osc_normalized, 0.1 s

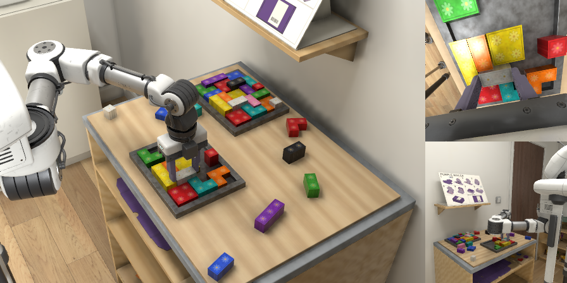R 585 18 63, 0 0 -100, 100 0 0, 54. Base. Camera 148 -792 953, 41 64 -65, 84 -54 0

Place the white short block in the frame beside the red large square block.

[0.000, 0.000, 0.000, 0.000, 0.000, 0.000, -0.25, 0.000, 0.000, 0.000]
